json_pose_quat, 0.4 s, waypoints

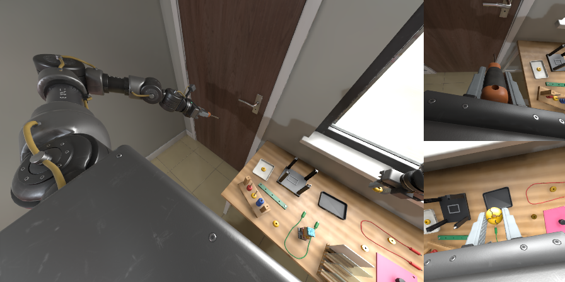R 663 -376 290, 26 -1 -96, -3 -100 0, 29. L 553 415 359, 70 -25 -67, -34 -94 0, 32. Base. Camera 111 44 848, 50 36 -79, 59 -81 0
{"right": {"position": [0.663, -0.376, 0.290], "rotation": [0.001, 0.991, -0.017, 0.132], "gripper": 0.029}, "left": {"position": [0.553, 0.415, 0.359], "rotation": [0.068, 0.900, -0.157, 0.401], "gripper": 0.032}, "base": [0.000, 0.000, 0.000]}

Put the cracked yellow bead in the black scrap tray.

{"right": {"position": [0.662, -0.376, 0.184], "rotation": [0.000, 0.991, -0.017, 0.133], "gripper": 0.024}, "left": {"position": [0.553, 0.415, 0.253], "rotation": [0.068, 0.900, -0.157, 0.402], "gripper": 0.000}}
